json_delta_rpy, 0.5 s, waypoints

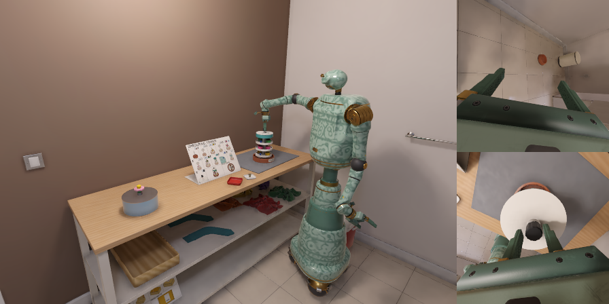R 319 -541 1158, -1 0 -100, -27 -96 0, 41. L -77 326 689, -75 26 -60, -18 80 57, 110. Base. Camera 1065 1472 1621, -19 -93 -30, -98 20 0

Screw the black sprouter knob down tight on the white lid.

{"right": {"position": {"x": -0.4, "y": -0.1, "z": 1.1}, "rotation": {"roll": 0.0, "pitch": -0.6, "yaw": -32.1}, "grip": 0.25}}
